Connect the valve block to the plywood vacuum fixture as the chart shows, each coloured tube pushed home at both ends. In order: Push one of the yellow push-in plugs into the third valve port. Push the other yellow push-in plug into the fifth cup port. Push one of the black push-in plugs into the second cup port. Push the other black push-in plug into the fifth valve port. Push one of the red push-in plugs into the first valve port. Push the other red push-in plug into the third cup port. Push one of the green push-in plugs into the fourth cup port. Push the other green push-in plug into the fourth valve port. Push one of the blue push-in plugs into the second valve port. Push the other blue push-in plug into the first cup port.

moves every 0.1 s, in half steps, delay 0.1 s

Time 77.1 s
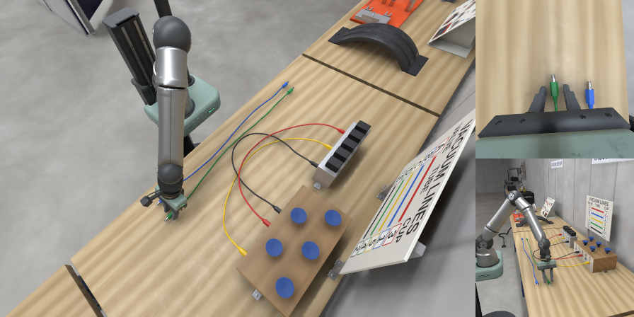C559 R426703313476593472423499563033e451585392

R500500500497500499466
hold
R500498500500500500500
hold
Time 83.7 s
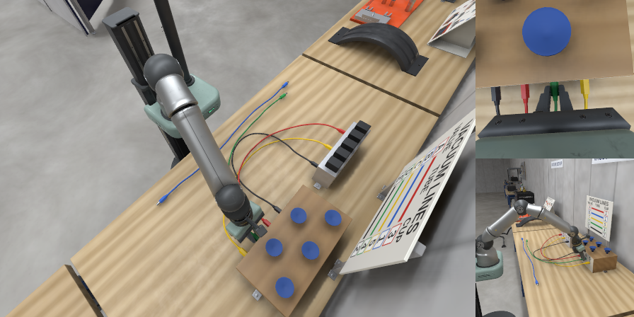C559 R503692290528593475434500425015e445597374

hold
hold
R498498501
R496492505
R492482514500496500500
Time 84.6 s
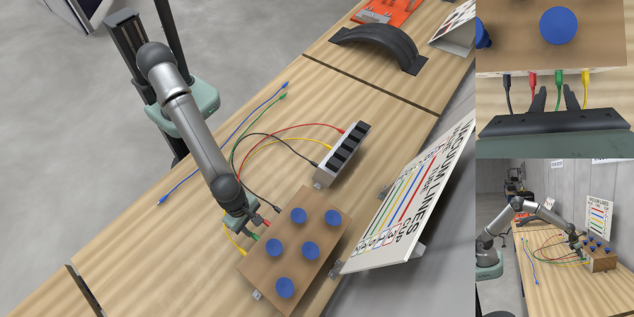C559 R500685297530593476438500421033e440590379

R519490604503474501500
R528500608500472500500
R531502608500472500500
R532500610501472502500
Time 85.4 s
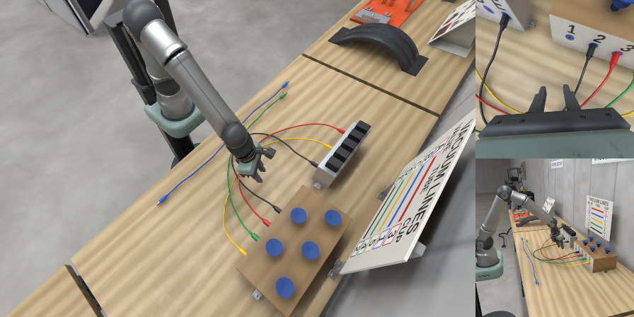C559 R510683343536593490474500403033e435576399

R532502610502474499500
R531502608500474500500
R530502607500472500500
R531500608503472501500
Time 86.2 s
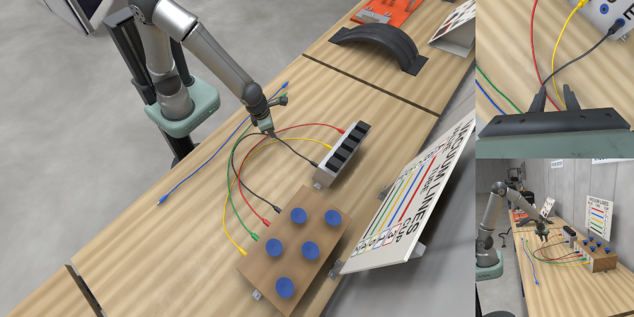C559 R524684392537593506516500401033e437571412

R529502609500474500500
R529502609502474499500
R531502608502472499500
R530502607500472500500
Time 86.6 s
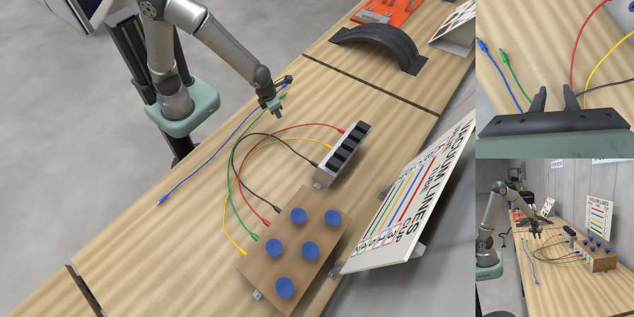C559 R531684420535593514538500408033e443571417

R528500608500474500500
R527504603500474500500
R526512597502476499500
R523520585502478499500
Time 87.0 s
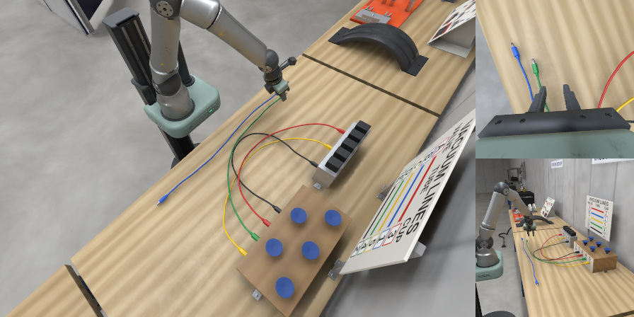C559 R536685440531593520555500416033e449572419

R516526566500482500500
R510526546500488500500
R504516526
R502508511500498500500
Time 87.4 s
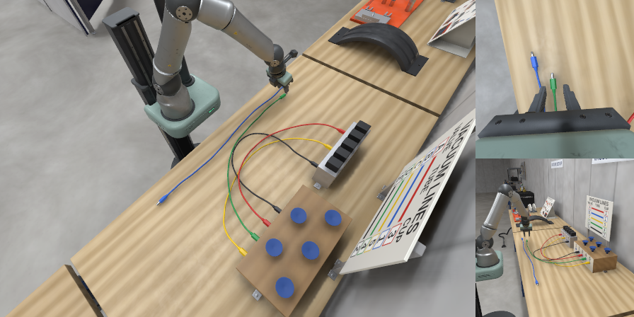C559 R540690456528593524565500424033e458576421

R502502503
hold
hold
hold
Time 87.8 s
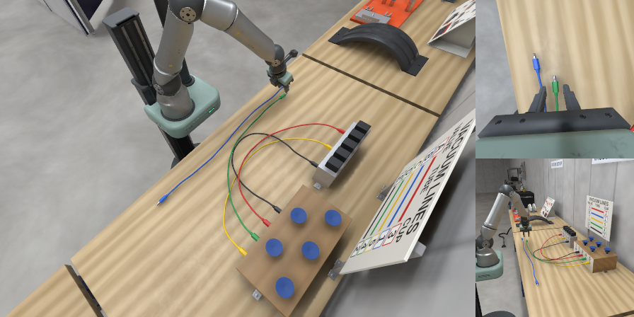C559 R541691457528593525566500425033e459577421

hold
R500516500
R500532500
R500546500
R502552499
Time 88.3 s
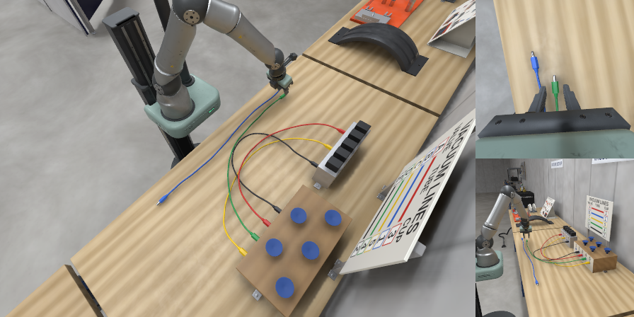C559 R541696457528593525566500425033e462578421

R502542499
R500524500
R497510499
hold
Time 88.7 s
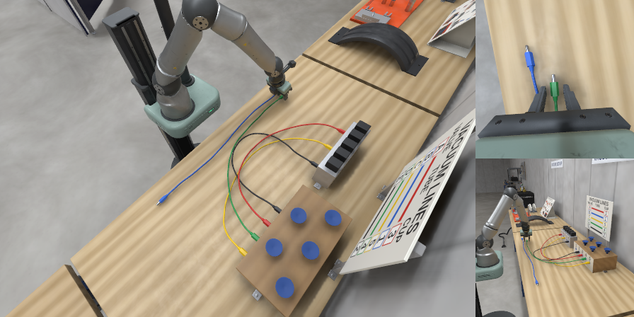C559 R541703457528593525566500425033e468582420

R500500500
R500500500502500499466
hold
R500500500
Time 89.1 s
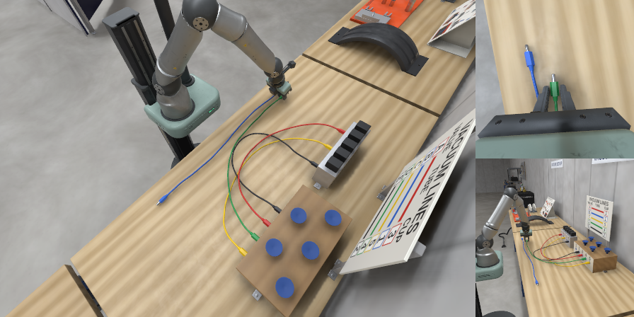C559 R541704457528592525566500425016e467582420

hold
hold
hold
R501482497500502500500
R504462491500506500500
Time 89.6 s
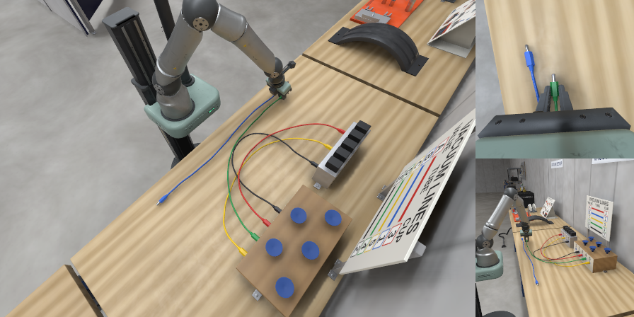C559 R541703457528592525566500425016e467582420

R507444477500516500500
R508438464500526500500
R511442450500532500500
R515454438500536500500
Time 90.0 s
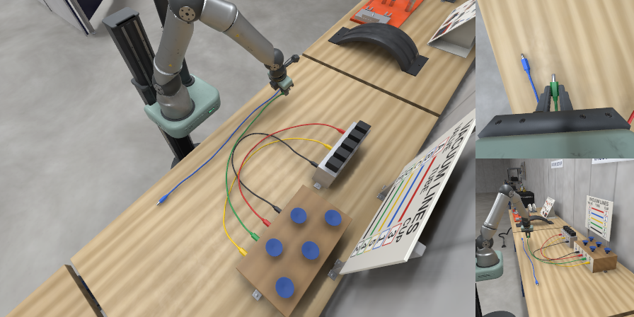C559 R542691451532592521554500416016e459577422

R518474427500538500500
R518490420500538500500
R519498414500538500500
R520498412500538500500
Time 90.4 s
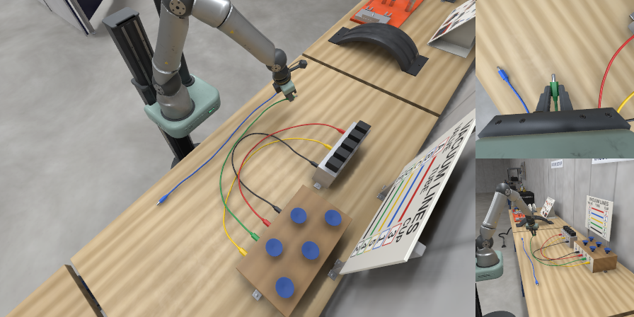C559 R546686434537592511528501404015e455574424

R519500410498538501500
R517500411498538501500
R518500413500538500500
R518500413499540498500
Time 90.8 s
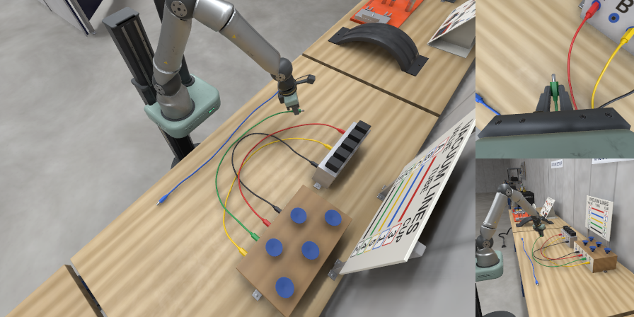C559 R550686414538593500498501400015e457575423

R518500413499538498500
R518500413500538500500
R517500411500538500500
R516500414497538499500
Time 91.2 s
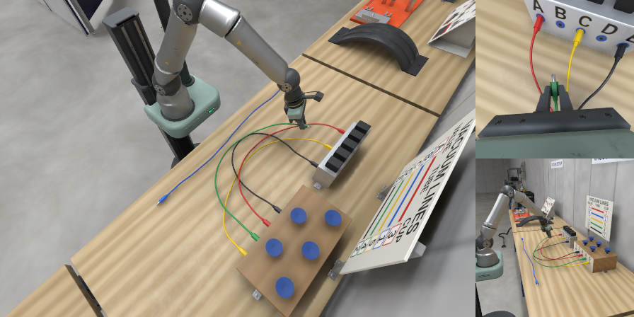C559 R555686395536593489469501405015e462578421

R518504416497538499500
R521510421500536500500
R525520432500532500500
R527526445500526500500
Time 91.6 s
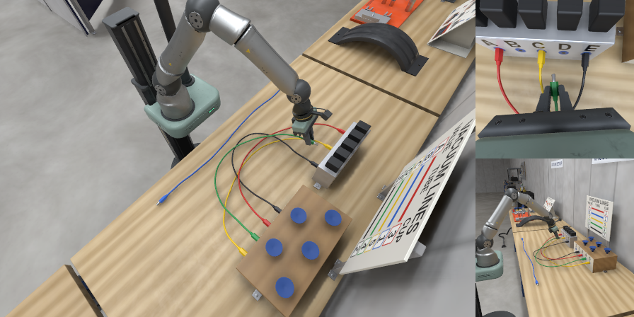C559 R560688375531592478441501419015e472585419

R526522462497518499500
R519514474499510498500
R511506488
R504502495
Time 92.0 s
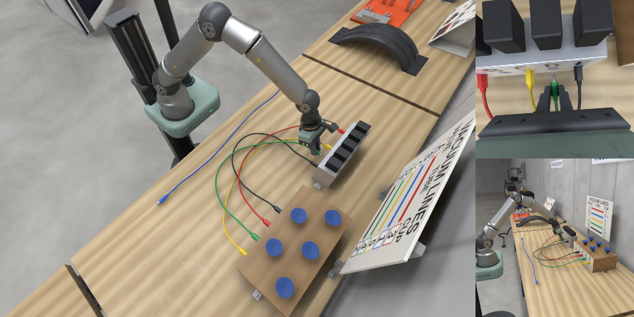C559 R564692369529592475434500425015e477590418

hold
R500500500
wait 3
R502500499
R505502497501502502500
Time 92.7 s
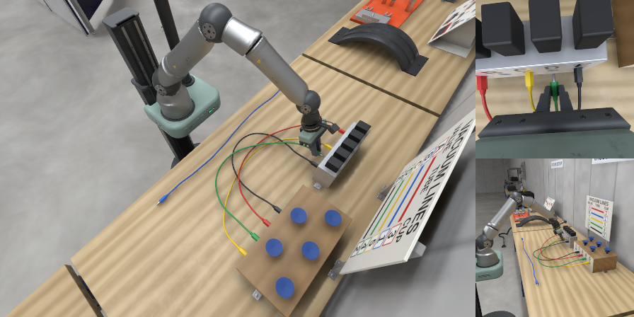C559 R564692368530592475434501425015e478591418

R507502493
R509500492
R509498492
R507500493
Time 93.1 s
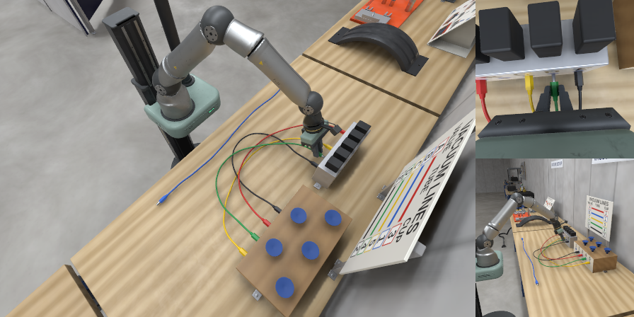C559 R566692367529593475434500425015e479592417

R509500492
R509500492
R511500491
R511500491
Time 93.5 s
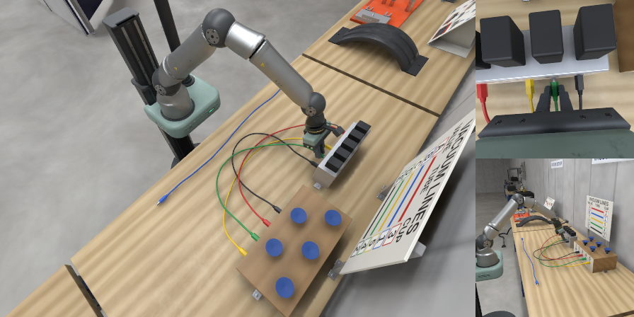C559 R568692366528593475434500425015e480594416

R511500488
R513500487
R515500486
hold
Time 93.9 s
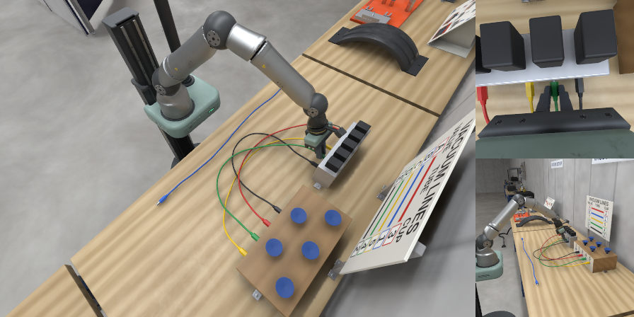C559 R569692365528593476434500425016e481595415

hold
R502500496
R498500501
R497500502497500499500
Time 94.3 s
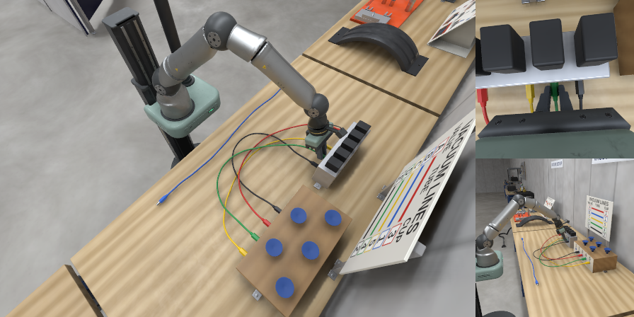C559 R569692365528593476434501425015e481595415

hold
hold
R500500500500500500500
hold
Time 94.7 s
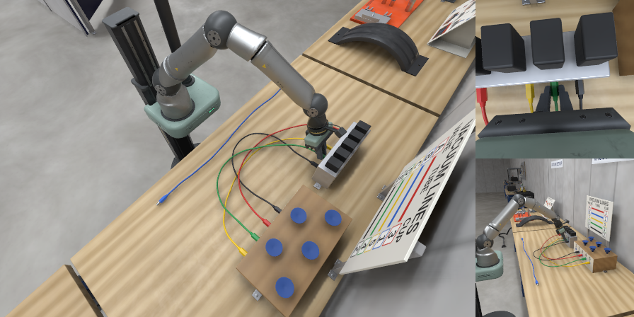C559 R569692365529592475434500425015e481595416

hold
hold
R500500500500500500518
hold
hold
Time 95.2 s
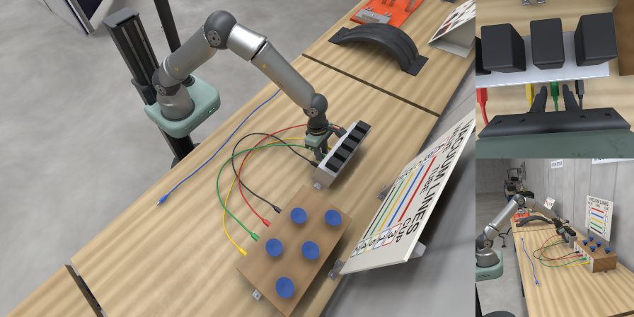C559 R569692365529592475434500425033e481595416

hold
R496492505
R486476516500496500500
R474462530500488500500
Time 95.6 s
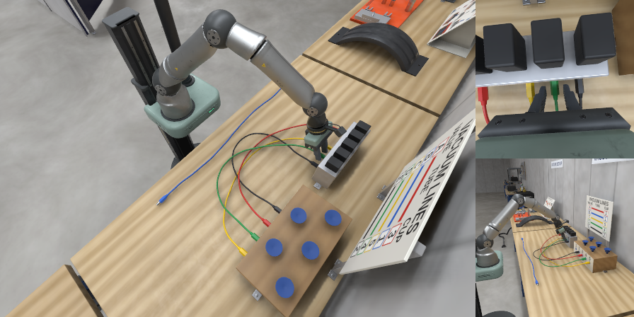C559 R568690365529592475434500425033e480594416

R465456546500480500500
R459458559501472502500
R458464572501468502500
R462476578500466500500
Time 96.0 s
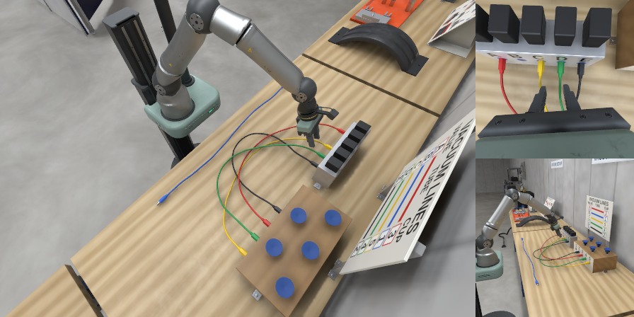C559 R560681377533592480448500414033e470584419

R472488586500464500500
R482496592501464502500
R486500594501464502500
R486502594500464500500
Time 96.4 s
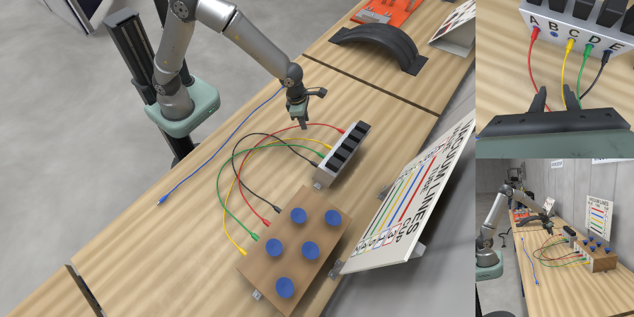C559 R554679399537592491477500403033e458576423

R484502595500464500500
R485504597501464502500
R486504594501464502500
R486502594503466501500
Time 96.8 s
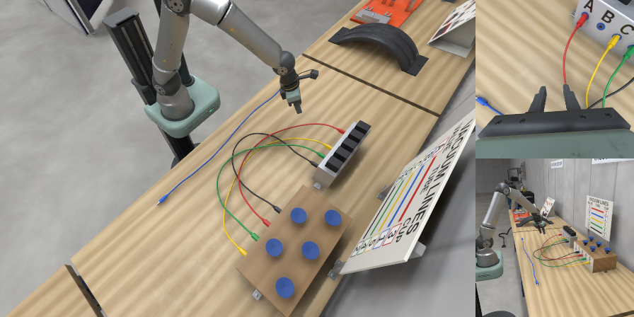C559 R551679418538593500501499400033e455574425

R485502597502466499500
R484504595500464500500
R484502595501464502500
R484502595501464502500
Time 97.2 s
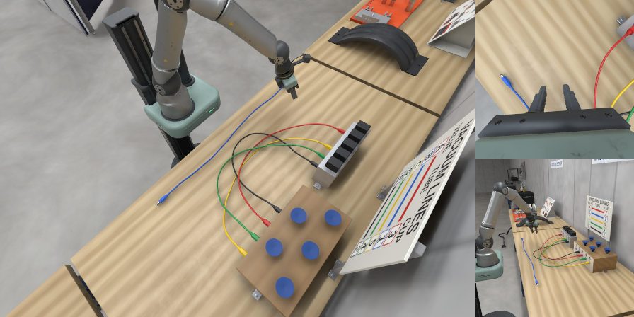C559 R547680439536593510528500404033e453572428

R484502595500464500500
R484504595500464500500
R485506592500464500500
R488510586500466500500
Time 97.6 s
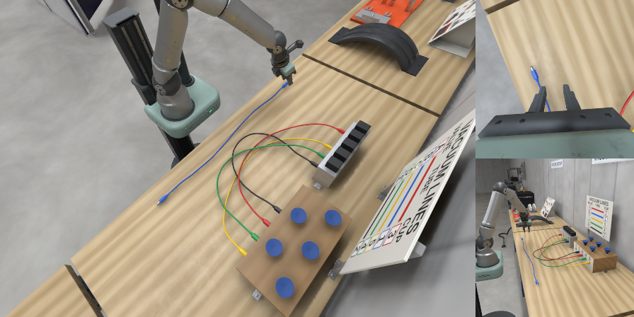C559 R544681460532593520554499416033e454573430

R497522570501470502500
R505534553503472501500
R511540533502478499500
R510536520500484500500
